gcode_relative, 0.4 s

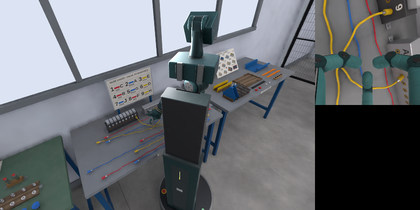R 195 401 91, 15 63 -76, 93 16 32, 22, tips 0 -19 136, 16 9 137, -17 10 136. Base. Camera -661 -160 1030, 69 39 -62, 43 -90 -8

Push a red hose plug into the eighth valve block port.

G91 G1 X-90.5 Y9.5 Z-18.4 A6.5 B0.3 C-3.6 S21.7
